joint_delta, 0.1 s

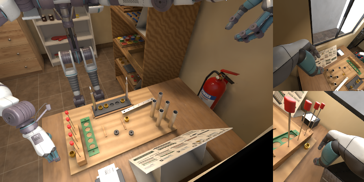R joints 72 52 -87 95 46 -43 48, 730 -229 78, 0 5 -100, 97 22 1, 25, tips 21 27 153, 22 90 155, 9 54 92. L joints 101 37 -19 27 59 -106 -12, 809 541 596, -26 -47 -85, -96 21 18, 42, tips 22 -27 153, 30 -89 155, 6 -89 154. Torso joints 560. Base. Camera 1145 -17 807, -63 32 -71, 41 91 4

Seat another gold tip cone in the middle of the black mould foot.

R501496492502480492487501t500500500i500499500m500500500 L499500500502500500501501t500500500i500501500m500499501 B500500500
